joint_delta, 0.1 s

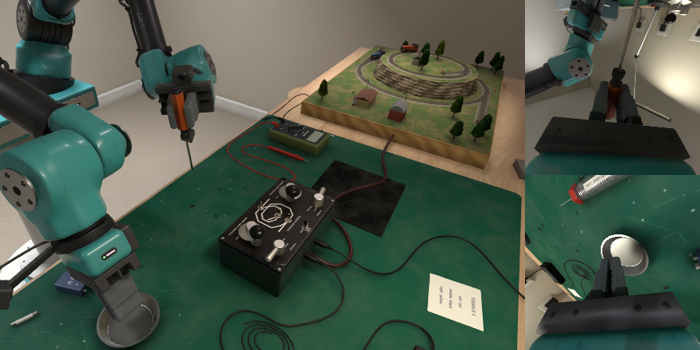R joints 2 67 43 -29 45 -73, 922 -335 50, 45 -6 -89, -88 12 -45, 4. L joints -15 57 84 -61 -46 19, 832 -93 195, 53 -85 -4, 85 52 9, 17. Camera 1196 -489 465, -37 71 -60, 87 49 4

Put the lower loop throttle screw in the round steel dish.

R502504502498493502496 L500500500500500501483
